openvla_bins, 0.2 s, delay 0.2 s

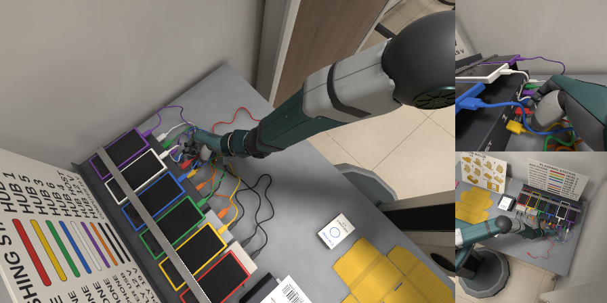R -114 25 706, -58 64 51, -57 -76 30, 13, tips 16 26 125, 15 64 125, 6 44 75. Base. Camera 719, -5 -31 -95

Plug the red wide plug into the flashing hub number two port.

131 126 132 128 128 129 33 128 130 128 128 128 128 128 128 128 128 128 128
